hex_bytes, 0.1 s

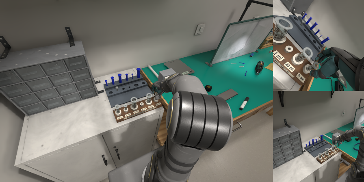R 115 529 487, 4 100 8, -40 -5 92, 34, tips 12 16 105, 21 62 105, 5 63 105. Base. Head -24 46. Camera 603, 0 72 69, 100 0 0

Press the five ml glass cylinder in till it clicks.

8028037C9800800800A7B7FE8548007F47CA8008007D3801800800800800800
